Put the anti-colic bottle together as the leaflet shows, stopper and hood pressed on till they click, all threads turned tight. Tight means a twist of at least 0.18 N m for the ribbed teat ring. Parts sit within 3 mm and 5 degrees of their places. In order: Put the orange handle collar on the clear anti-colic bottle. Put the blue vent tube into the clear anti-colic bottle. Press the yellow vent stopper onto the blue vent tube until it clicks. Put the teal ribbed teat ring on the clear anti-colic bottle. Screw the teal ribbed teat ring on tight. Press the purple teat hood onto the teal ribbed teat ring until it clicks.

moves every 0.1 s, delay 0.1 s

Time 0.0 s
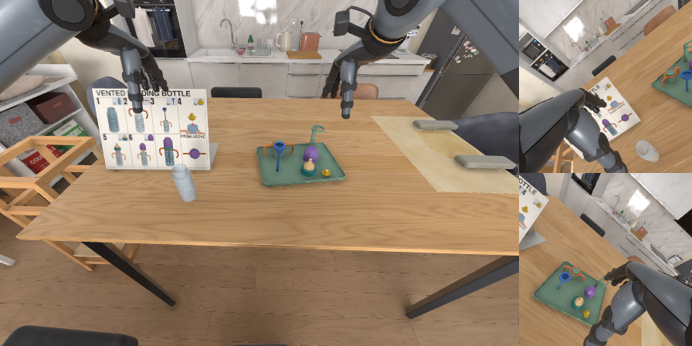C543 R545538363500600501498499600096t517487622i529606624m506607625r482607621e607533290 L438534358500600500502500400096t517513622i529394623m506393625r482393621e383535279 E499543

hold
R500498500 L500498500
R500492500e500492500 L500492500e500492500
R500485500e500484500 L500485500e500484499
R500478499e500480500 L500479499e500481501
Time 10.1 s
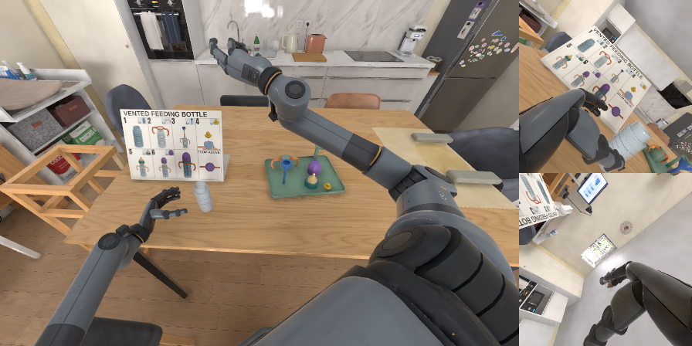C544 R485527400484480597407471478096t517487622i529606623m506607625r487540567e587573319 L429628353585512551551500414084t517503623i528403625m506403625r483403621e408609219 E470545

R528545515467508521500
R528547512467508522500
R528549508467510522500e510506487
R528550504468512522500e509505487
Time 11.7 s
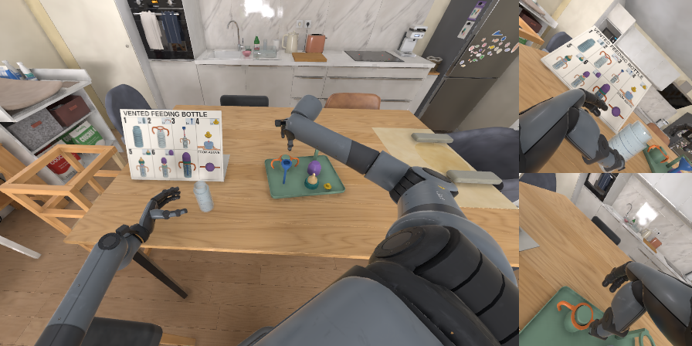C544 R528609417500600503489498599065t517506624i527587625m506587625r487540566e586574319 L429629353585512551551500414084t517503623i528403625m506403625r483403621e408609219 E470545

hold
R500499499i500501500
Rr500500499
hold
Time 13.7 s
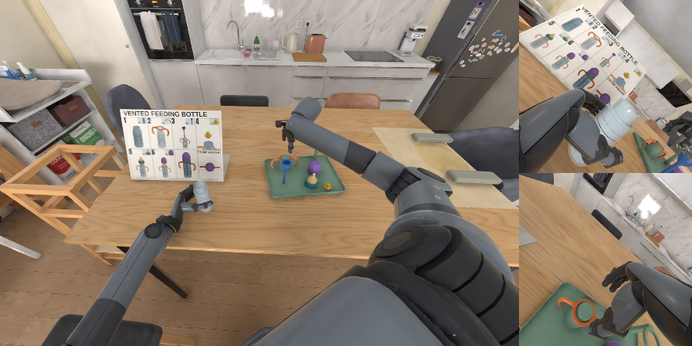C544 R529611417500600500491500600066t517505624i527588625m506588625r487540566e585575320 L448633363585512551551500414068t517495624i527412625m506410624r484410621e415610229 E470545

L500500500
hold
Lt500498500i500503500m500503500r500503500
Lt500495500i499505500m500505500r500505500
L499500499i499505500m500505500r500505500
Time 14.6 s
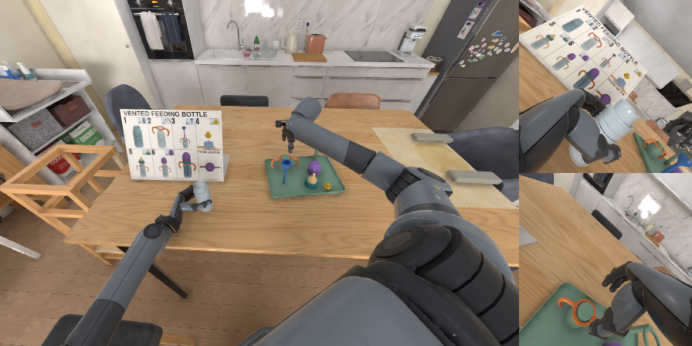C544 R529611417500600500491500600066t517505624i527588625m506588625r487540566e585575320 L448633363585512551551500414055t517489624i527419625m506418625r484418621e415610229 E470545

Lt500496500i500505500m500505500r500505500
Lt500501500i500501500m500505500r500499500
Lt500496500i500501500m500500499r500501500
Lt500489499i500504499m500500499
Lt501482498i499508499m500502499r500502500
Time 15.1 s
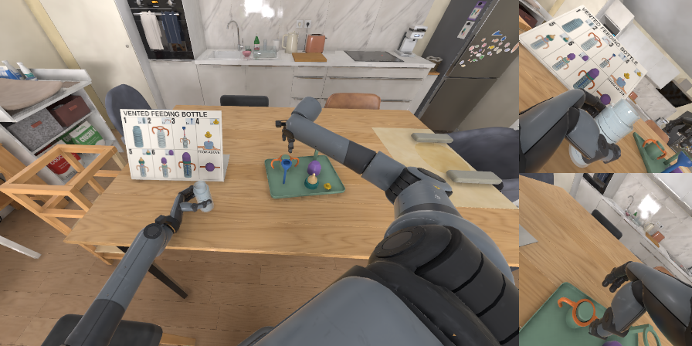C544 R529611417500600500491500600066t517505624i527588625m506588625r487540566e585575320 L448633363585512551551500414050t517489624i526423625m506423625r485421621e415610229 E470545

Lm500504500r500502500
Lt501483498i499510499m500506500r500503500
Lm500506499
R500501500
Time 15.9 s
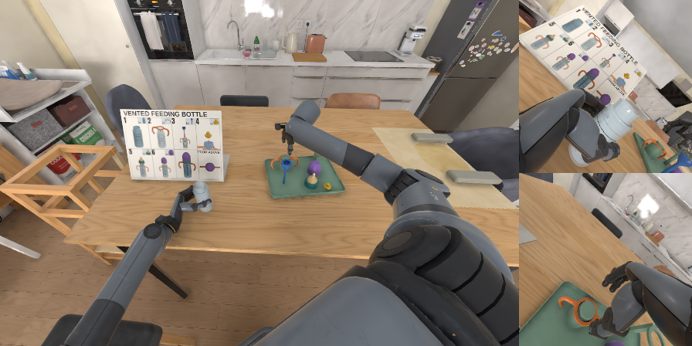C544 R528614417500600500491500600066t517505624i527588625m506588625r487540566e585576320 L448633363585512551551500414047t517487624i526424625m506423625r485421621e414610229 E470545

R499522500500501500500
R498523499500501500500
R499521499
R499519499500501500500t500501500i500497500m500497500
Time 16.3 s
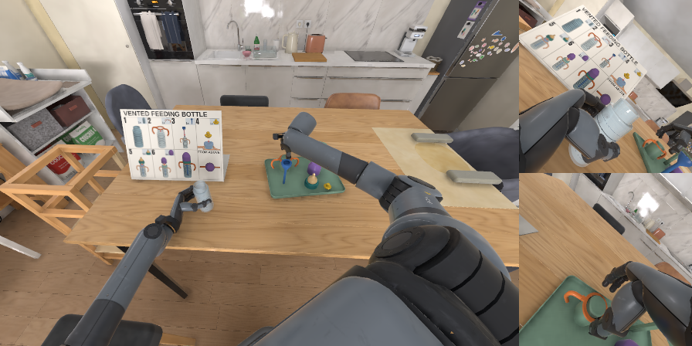C544 R528625417500600500493500600066t517505624i527588625m506588625r487540566e583580319 L448633363585512551551500414047t517487624i526424625m506423624r485421621e415610229 E470545

R500514500t500504500i500495500m500495500
R500510500i500495500m500495500
Rt500504500i500495500m500495500
R500502499t500503500i500495500m500495500
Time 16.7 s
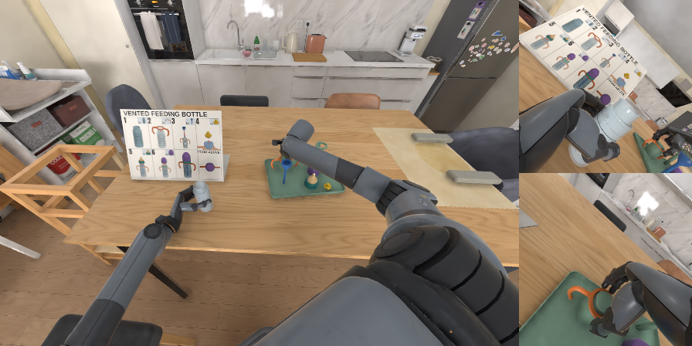C544 R528630417500600500493500600058t517509624i527583625m506583625r487540566e582583318 L448633363585512551551500414047t517487624i526424625m506423624r485421621e415610229 E470545

Rt500503500i500495500m500495500
Rt500499500i500495500m500495500
Rt500503500i500499500m500499500
Rt500508499i500498499m500498499r500500498
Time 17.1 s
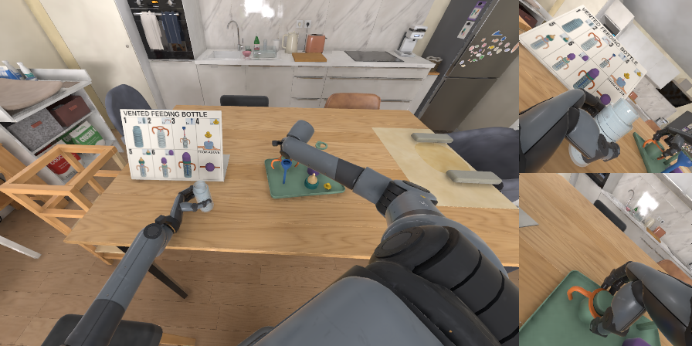C544 R528630417500600500493500600054t517509624i526579625m506579625r487540566e582583318 L448633363585512551551500414047t517487624i526424625m506423624r485421621e415610229 E470545

Rt500512499i500497500m500497499r500500497
Ri500496500r500500497
Rt501511500i499493500m500493499r500500497
Rt501511499r500500497
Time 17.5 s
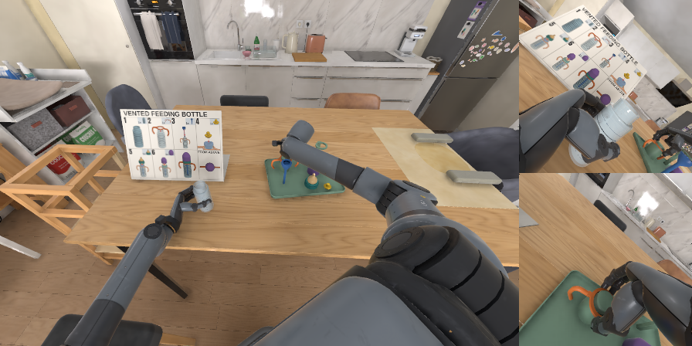C544 R528630417500600500493500600052t517511623i527579625m506580625r487540563e582583318 L448633363585512551551500414047t517487624i526424625m506423624r485421621e415610229 E470545

R500499500r500500497
R500493500
R500486500r500501497e503492503
R500476500e505488504
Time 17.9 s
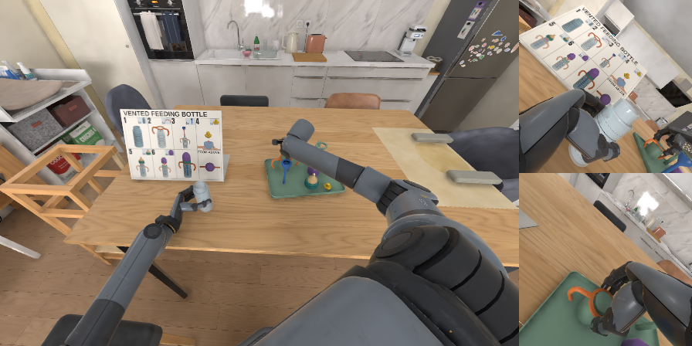C544 R528628417500600500493500600051t517511623i526579625m506579625r487541560e582583318 L448633363585512551551500414047t517487624i526424625m506423624r485421621e415610229 E470545

R499468500
R494462497500499500500r500501498
R488460492500498500500
R478465485500497500500
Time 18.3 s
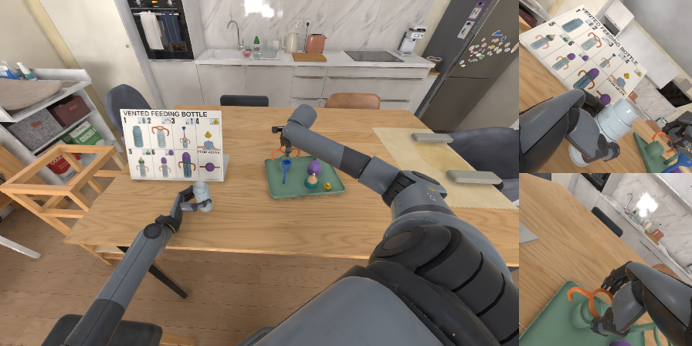C544 R526614416500600500492500600051t517511623i526578625m506579625r487542557e584577319 L448633363585512551551500414047t517487624i526424625m506423624r485421621e414610229 E470545

R469471479500496500500
R460477474500495500500
R455482471500495500500
R453484469500495500500e485500510
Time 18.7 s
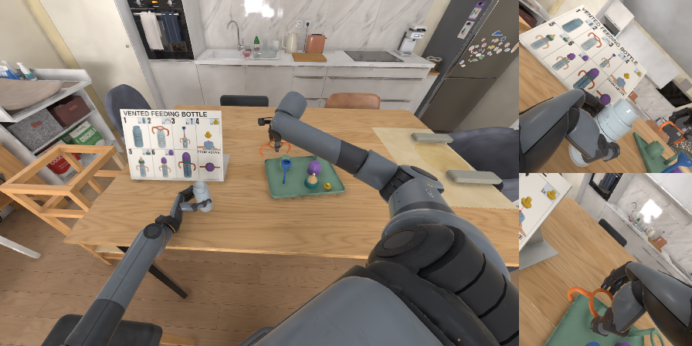C544 R511602406500600501486499599051t517511623i526578625m506579625r486542556e582575322 L448633363585512551551500414047t517487624i526424625m506423624r485421621e414610229 E470545

R453485469499494500500
R454486469499494500500
R453489468500494500500
R452493468500494500500
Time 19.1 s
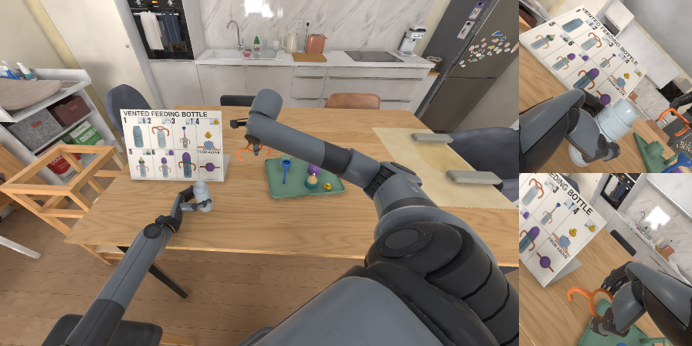C544 R491596392500600501478499598051t517511623i526578625m506579625r486542556e575576326 L448633363585512551551500414047t517487624i526424625m506423624r485421621e415610229 E470545

R452496468500494500500
R452499467500494500500
R452501467500493500500e469504508
R453502468500493500500e468502507
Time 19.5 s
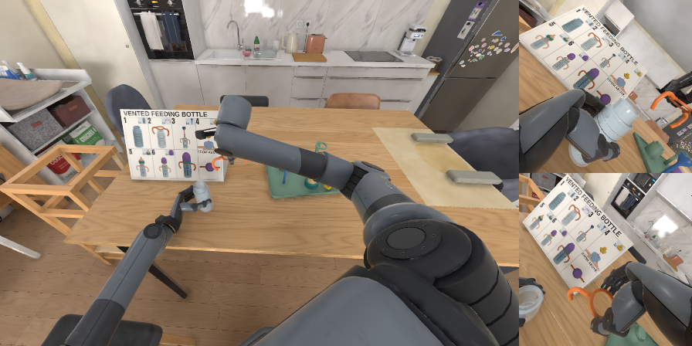C544 R470595377500600501469499595051t517511623i526578625m506579625r486542556e562579330 L448633363585512551551500414047t517487624i526424625m506423624r485421621e415610229 E470545

R455504470500494500500
R461509474500495501500
R470513479500497501500
R482514486500498500500
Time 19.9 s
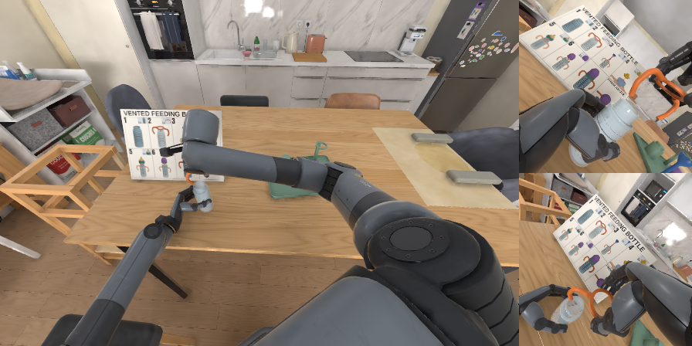C544 R451598365500600501461499592051t517511623i526578625m506579625r486542556e548581332 L448633363585512551551500414047t517487624i526424625m506423624r485421621e415610229 E470545

R491514493
R497509498500499501500
hold
hold
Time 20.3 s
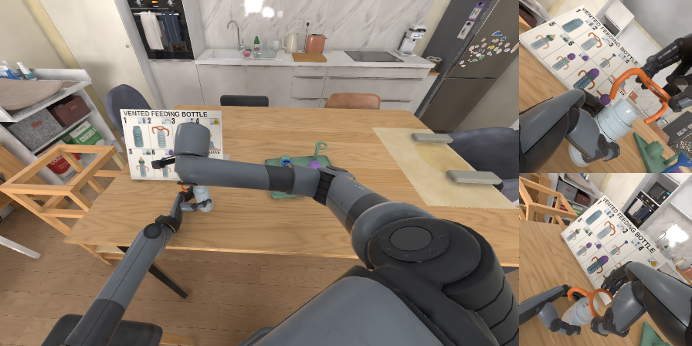C544 R447603362500600501460499591051t517511623i526578625m506579625r486542556e544583331 L448633363585512551551500414047t517487624i526424625m506423624r485421621e415610229 E470545

R500500500
hold
Rt502511499r500501500
hold
hold
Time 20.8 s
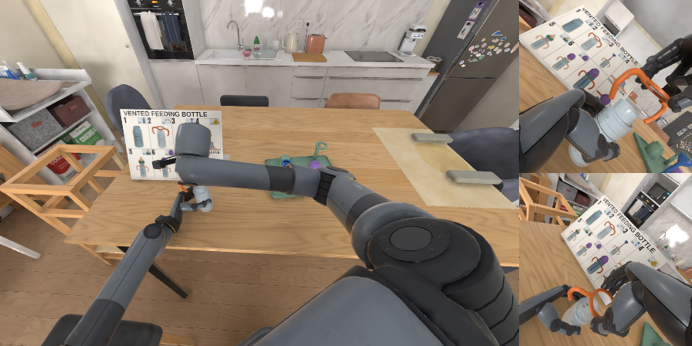C544 R447603362500600501459499591051t517511623i526578625m506579625r486543556e544583331 L448633363585512551551500414047t517487624i526424625m506423624r485421621e415610229 E470545

R499503500
R497507500499501500500
R497510501
R497512501499501501500
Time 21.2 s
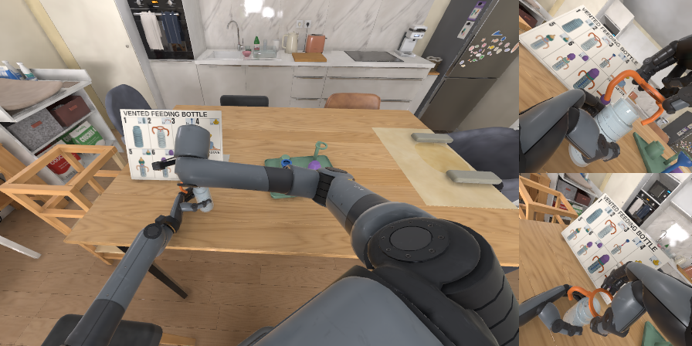C544 R447605362500600500460499592051t518511623i526578625m506579625r486543556e544584331 L448633363585512551551500414047t517487624i526424625m506423624r485421621e415610229 E470545

R498513500
R499513500
R500511500
R500508500
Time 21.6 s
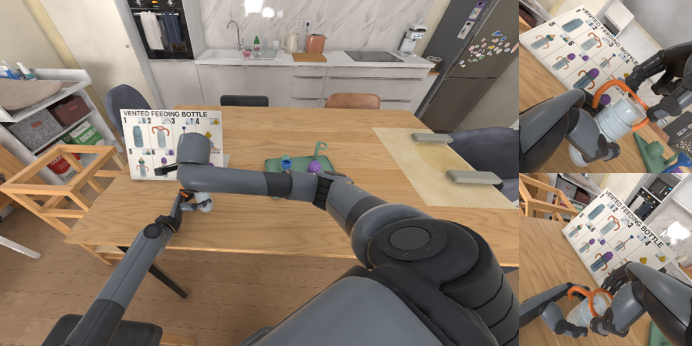C544 R446611362499600500461500592051t518511623i526578625m506579625r486543556e544586329 L448633363585512551551500414047t517487624i526424625m506423624r485421621e415610229 E470545

R500504500
hold
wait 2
Rt500512499
hold
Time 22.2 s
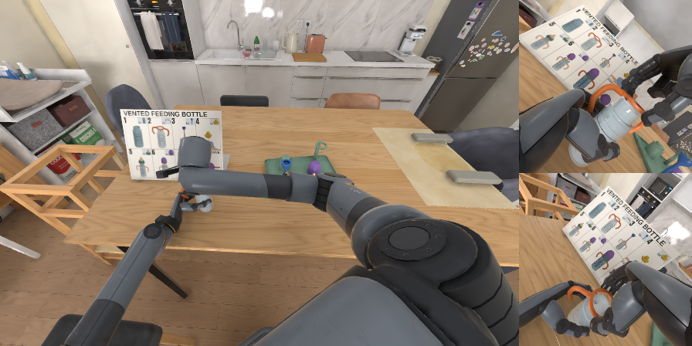C544 R446612362499600500461500592051t518511623i526578625m506579625r486543556e544587329 L448633363585512551551500414047t517487624i526424625m506423624r485421621e415610229 E470545

hold
R500501500
R500502500
R500503500499500500500
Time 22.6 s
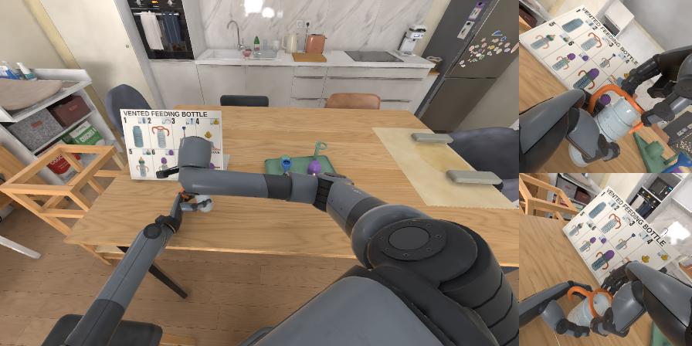C544 R446612362499600500461500592051t517511623i526578625m506579625r486543556e544587329 L448633363585512551551500414047t517487624i526424625m506423624r485421621e415610229 E470545

R500504500
R500505500e502499500
R500506500e503499500
R501505500
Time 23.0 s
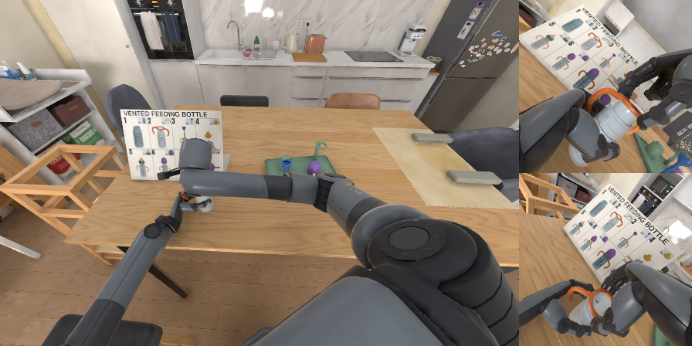C544 R446615362499600499461500592051t517511623i526578625m506579625r486543556e544587329 L448633363585512551551500414047t517487624i526424625m506423624r485421621e415611229 E470545

R501506500
R500505500
R500505500
R500505499
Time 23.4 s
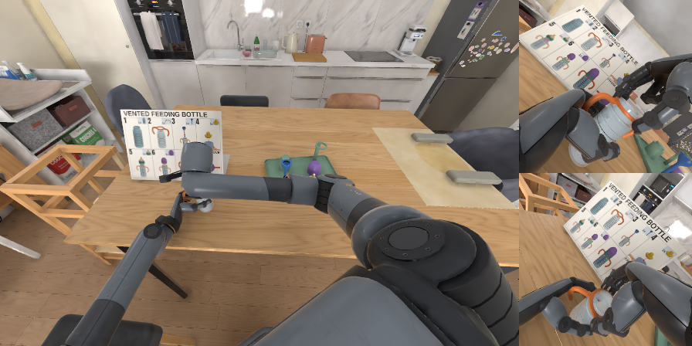C544 R446617362499600499461501592051t517511623i526578625m506579625r486543556e545588328 L448633363585512551551500414047t517487624i526424625m506423624r485421621e415611229 E470545

R500505499
R500505500
R500505500
R500505500
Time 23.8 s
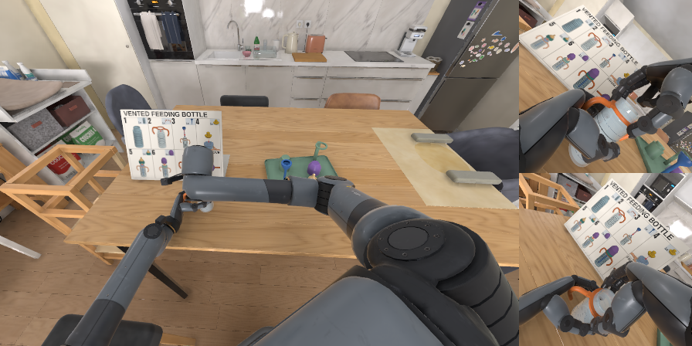C544 R446619362499600499461500592051t517511623i526578625m506579625r486543556e545588328 L448633363585512551551500414047t517487624i526424625m506423624r485421621e415611229 E470545

R500505500
R500500500
hold
hold
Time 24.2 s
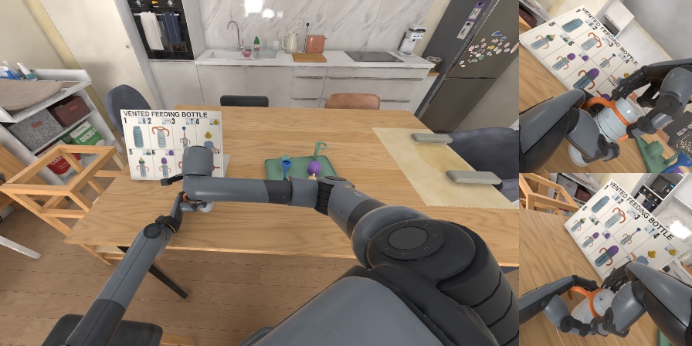C544 R446619362499600499461500592051t517511623i526578625m506579625r486543556e545589328 L448633363585512551551500414047t517487624i526424625m506423624r485421621e415611230 E470545

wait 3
Rt500507500i500497500m500497500
R500501500t500501500i500499500m500499500
Rt500499500i500501500m500501500
Rt500499500i500502500m500502500
Rt500498500i500502500m500502500 Lt503483498m500504500r500503499
R500501500t500498500i500503500m500503500
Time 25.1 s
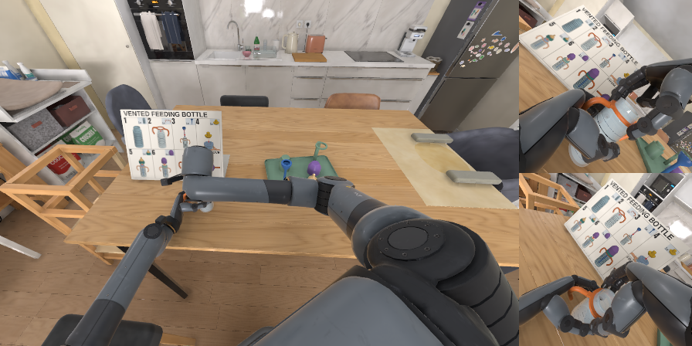C544 R446619362499600499461500592055t517509623i527580625m506580625r486543556e545589328 L448633363585512551551500414047t517487624i526424625m506423624r485421621e415611229 E470545

Rt500494500i501508500m500507500r500499503
Rt500497500r500498506
Rt500499500r500497507
R502497501r500498506
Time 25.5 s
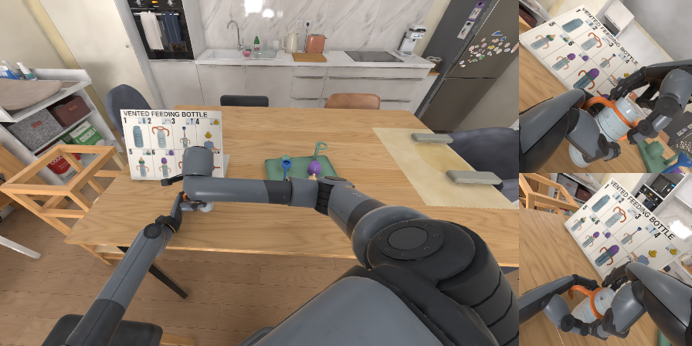C544 R446620362499600499461501592066t517504623i527587625m506586625r487542559e545589327 L448633363585512551551500414047t518487624i526424625m506423625r485422621e415611229 E470545

R506491502m500501500r500499504
R513485505500499500500t500505500i500498500m500496500r500500503 Lt500483498m500504499
R525481509500497500500t500506500i500497500m500495500
R537481513500496500500i500497500m500495500
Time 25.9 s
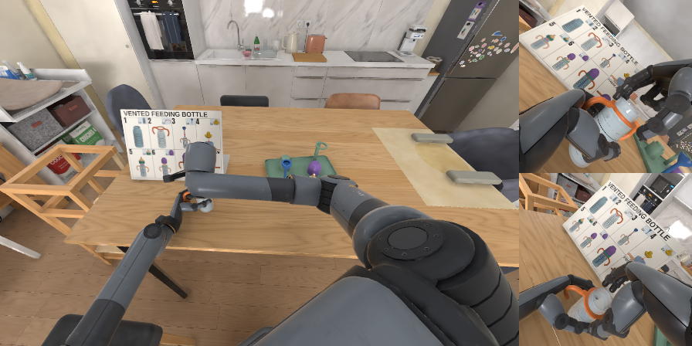C544 R449616364499600499460500592065t517506623i527588625m506587625r487540566e548588328 L448633363585512551551500414047t518487624i526424625m506423625r485422621e415611229 E470545

R547482517500495500500t500504500i500496500m500497500
R553483520500494500500i500496500m500498500e550482495
R555485521500494500500t500501500i500501500m500499500
R555487520500494500500t500504500i500499500m500497500r500500499
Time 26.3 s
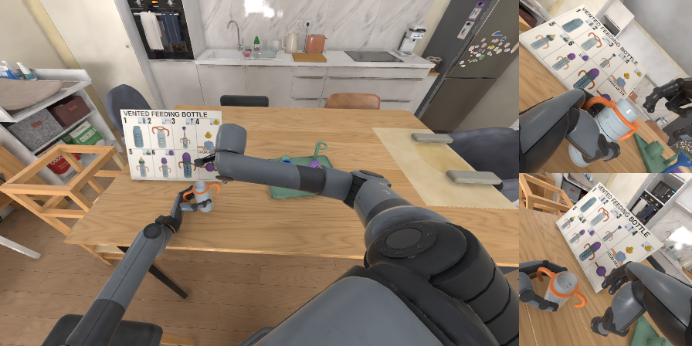C544 R468608371499600500453500588054t517512623i527583625m506582625r487540567e566582327 L448633363585512551551500414047t517487624i526424625m506423625r485422621e415611229 E470545

R555490520499493499500t500499500i500501500m500499500r500501500
R556494521500493499500t500499500i500497500m500501500r500501500
R557500521500494500500t500499500m500501500r500500501
R557503521500494500500
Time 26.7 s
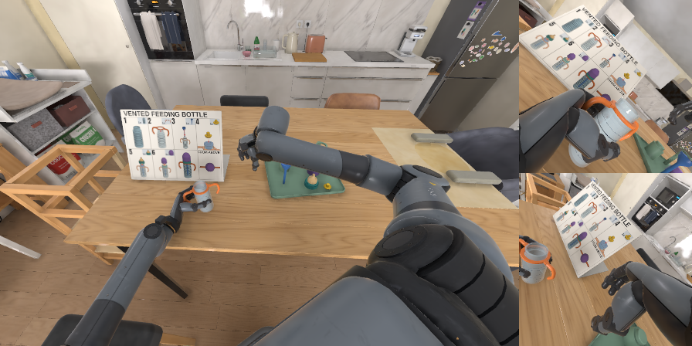C544 R493604380499600500444500583053t517512623i527583625m506580625r487541567e587573320 L448633363585512551551500414047t517487624i526424625m506423625r485422621e415611229 E470545

R556504521500494500500
R551504519500495499500
R543503515500496499500
R532502511500497500500
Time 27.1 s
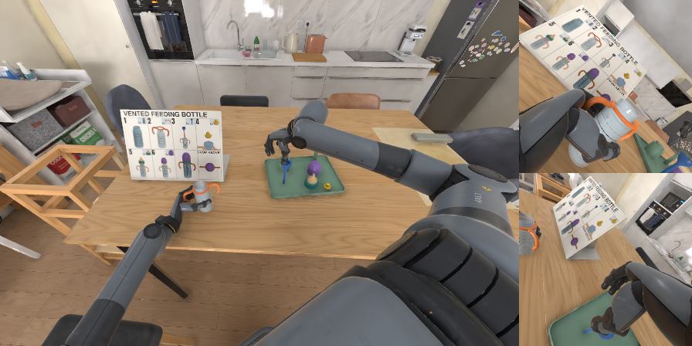C544 R517605389500600500437500577052t517512623i527581625m506581625r487540567e599564310 L448633363585512551551500414047t517487624i526424625m506423625r485422621e415611229 E470545

R516501506
R504501502
R500500500500500499500
hold
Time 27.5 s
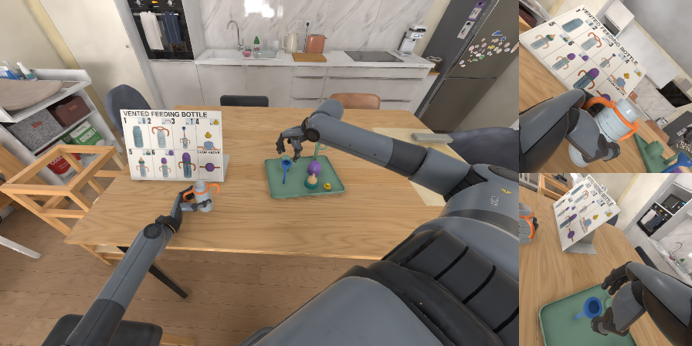C544 R525606392499600500434500576052t517512623i527581625m506581625r487540567e602562307 L448633363585512551551500414047t517487624i526424625m506423625r485422621e415611229 E470545

hold
R499505500
R499511500
R499514500
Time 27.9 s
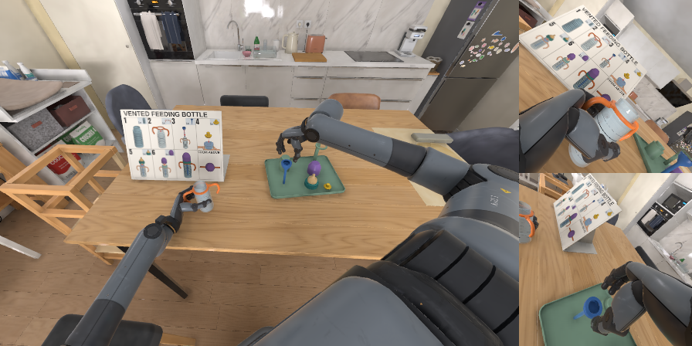C544 R525607392500600500434500575052t517512623i527581625m506581625r487540567e602562308 L448633363585512551551500414047t517487624i526424625m506423625r485422621e415611229 E470545

R499515500
R499515500
R499513500t500503500i500497500m500497500
R499511500t500505500i500495500m500495500
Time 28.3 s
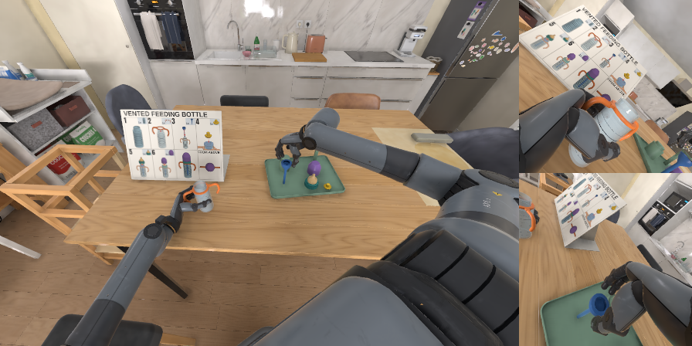C544 R525613392500600500434500575052t517512623i527581625m506581625r487540567e601565307 L448633363585512551551500414047t517487624i526424625m506423625r485422621e415611229 E470545

R500508500i500495500m500495500
R500504500t500504500i499494500m500495500
Rt500504500i499494500m500495500
Rt500504500i499494500m500495500
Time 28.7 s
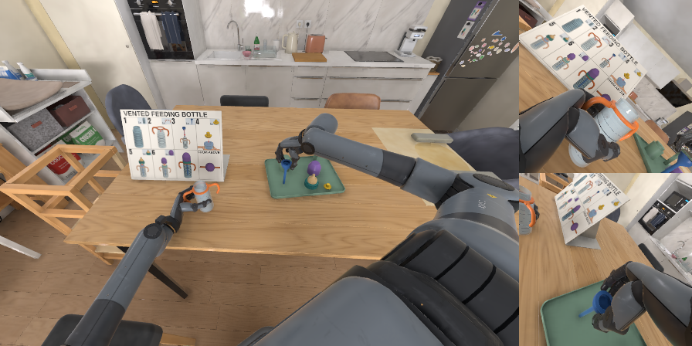C544 R525617392500600500434500576041t517517623i526575625m506575625r487540567e601567307 L448633363585512551551500414047t517487624i526424625m506423625r485422621e415611229 E470545

Rt500499500i500499500m500494500
Rt500502499i500497499m500499499r500500499
Rt500507499i500496499m500499499r500500498
Rt501512499i500494499m500498499r500500497
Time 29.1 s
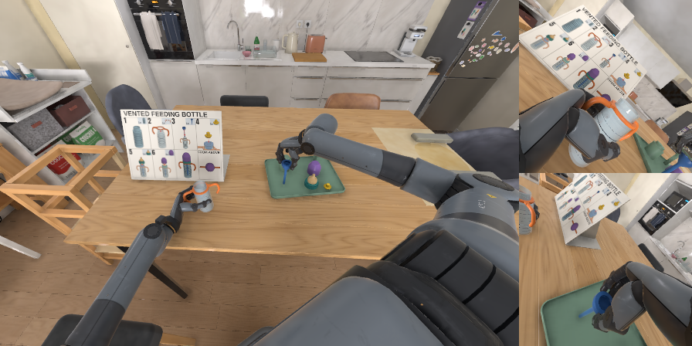C544 R525617392500600500434500576038t517516624i526572625m506571625r487540567e601567307 L448633363585512551551500414047t517487624i526424625m506423625r485422621e415611229 E470545

Rt501512499m500496499r500500497
Ri499493499m500495499r500500497
Rt501511498r500500497
R500499500r500500497
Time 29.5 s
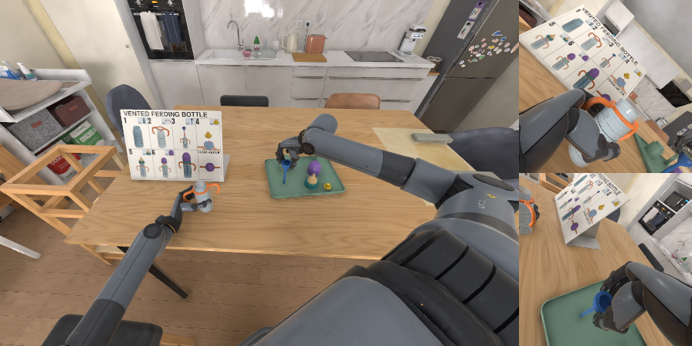C544 R525617392500600500434500576036t517519624i526571625m506571625r487540563e601567307 L448633363585512551551500414047t517487624i526424625m506423625r485422621e415611229 E470545

R498493499r500500497
R494486498500499500500
R485480494r500501497
R475475491500499500500
